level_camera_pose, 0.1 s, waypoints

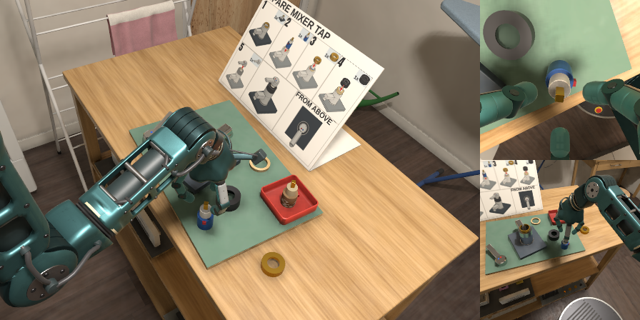R -3 667 510, 0 100 0, -44 0 -90, 47, tips 0 -31 152, 27 16 152, -27 16 152. Base. Camera 778, 7 73 68, 100 -9 0
R499667378500600500456500410047t500500500i500500500m500500500 B500500500

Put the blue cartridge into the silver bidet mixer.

R499668378500600500456500410045t500502500i497498500m501499500 B501500501
